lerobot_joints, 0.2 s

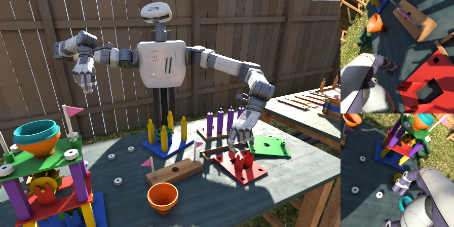R joints 132 76 -113 123 82 -75 48, 480 -320 301, 0 0 -100, 100 0 0, 52, tips 15 13 124, 24 80 125, 6 80 125, -10 40 66, -21 39 60. L joints 74 45 -74 65 99 -57 -58, 694 289 105, 20 11 -97, -41 91 2, 81, tips 15 2 124, 23 -95 126, 6 -95 125, -10 -40 66, -22 -39 60. Torso joints 592. Base. Camera 1325 -9 529, -92 3 -40, 5 100 -4
{"right_j1.pos": 132.5, "right_j2.pos": 76.4, "right_j3.pos": -112.8, "right_j4.pos": 123.5, "right_j5.pos": 81.5, "right_j6.pos": -74.7, "right_j7.pos": 48.1, "right_grip.pos": 54, "right_thumb_x.pos": 15.1, "right_thumb_y.pos": 13.2, "right_thumb_z.pos": 124.4, "right_index_x.pos": 23.8, "right_index_y.pos": 80.4, "right_index_z.pos": 125.4, "right_middle_x.pos": 6.4, "right_middle_y.pos": 80.4, "right_middle_z.pos": 125.4, "right_ring_x.pos": -9.8, "right_ring_y.pos": 40.1, "right_ring_z.pos": 65.8, "right_little_x.pos": -21.4, "right_little_y.pos": 38.8, "right_little_z.pos": 59.8, "left_j1.pos": 73.9, "left_j2.pos": 45.0, "left_j3.pos": -73.5, "left_j4.pos": 65.2, "left_j5.pos": 98.8, "left_j6.pos": -57.4, "left_j7.pos": -57.8, "left_grip.pos": 85, "left_thumb_x.pos": 15.0, "left_thumb_y.pos": 1.7, "left_thumb_z.pos": 124.5, "left_index_x.pos": 23.3, "left_index_y.pos": -94.5, "left_index_z.pos": 125.9, "left_middle_x.pos": 6.3, "left_middle_y.pos": -94.8, "left_middle_z.pos": 125.3, "left_ring_x.pos": -10.1, "left_ring_y.pos": -40.5, "left_ring_z.pos": 65.9, "left_little_x.pos": -21.6, "left_little_y.pos": -38.7, "left_little_z.pos": 59.7, "t1.pos": 591.9, "forward.pos": 0.0, "left.pos": 0.0, "turn_left.pos": 0.0}

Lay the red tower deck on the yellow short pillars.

{"right_j1.pos": 132.5, "right_j2.pos": 76.5, "right_j3.pos": -112.8, "right_j4.pos": 123.5, "right_j5.pos": 81.5, "right_j6.pos": -74.7, "right_j7.pos": 48.0, "right_grip.pos": 54, "right_thumb_x.pos": 15.2, "right_thumb_y.pos": 12.8, "right_thumb_z.pos": 124.4, "right_index_x.pos": 23.8, "right_index_y.pos": 80.9, "right_index_z.pos": 125.4, "right_middle_x.pos": 6.4, "right_middle_y.pos": 80.3, "right_middle_z.pos": 125.4, "right_ring_x.pos": -9.9, "right_ring_y.pos": 40.1, "right_ring_z.pos": 65.8, "right_little_x.pos": -21.4, "right_little_y.pos": 38.7, "right_little_z.pos": 59.7, "left_j1.pos": 73.3, "left_j2.pos": 45.1, "left_j3.pos": -73.5, "left_j4.pos": 65.5, "left_j5.pos": 98.5, "left_j6.pos": -56.3, "left_j7.pos": -57.6, "left_grip.pos": 85, "left_thumb_x.pos": 15.2, "left_thumb_y.pos": 1.9, "left_thumb_z.pos": 124.5, "left_index_x.pos": 23.3, "left_index_y.pos": -94.7, "left_index_z.pos": 125.9, "left_middle_x.pos": 6.3, "left_middle_y.pos": -94.5, "left_middle_z.pos": 125.3, "left_ring_x.pos": -10.1, "left_ring_y.pos": -40.5, "left_ring_z.pos": 65.0, "left_little_x.pos": -21.3, "left_little_y.pos": -38.7, "left_little_z.pos": 59.8, "t1.pos": 592.0, "forward.pos": -0.1, "left.pos": 0.1, "turn_left.pos": 0.0}
